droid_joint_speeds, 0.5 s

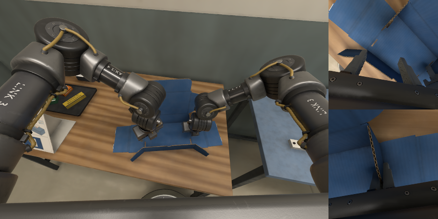R joints 81 18 -125 106 -51 -37 -11, 486 -151 18, 35 2 -94, 7 -100 0, 3. L joints 95 -1 -118 117 -70 -16 56, 411 58 120, 19 5 -98, 50 -86 5, 72. Torso joints 788. Base. Head -2 53. Camera 121 -2 695, 60 -2 -80, -3 -100 0

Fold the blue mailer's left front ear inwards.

[-0.01, 0.00, 0.00, -0.01, 0.01, 0.00, -0.01, 0.96, -0.10, 0.33, 0.06, 0.26, 0.08, 0.21, 0.98, 0.35, 0.005, 0.000, 0.000, 0.000, 0.00, 0.00]
